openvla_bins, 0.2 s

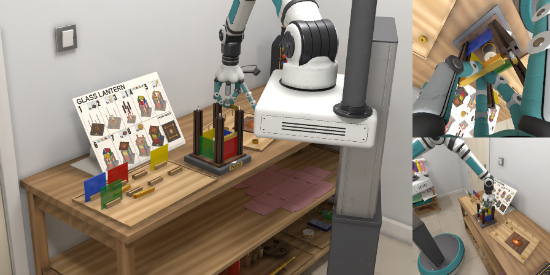R 80 -122 2264, -3 93 37, -69 25 -68, 7, tips 0 -12 145, 100 -32 140, 6 9 145, -6 9 145, -89 -29 145. Base. Camera 988, 1 -92 -39

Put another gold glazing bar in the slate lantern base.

128 131 129 128 128 128 25 128 128 128 128 128 128 128 128 128 128 128 128 128 128 128 128 128 128
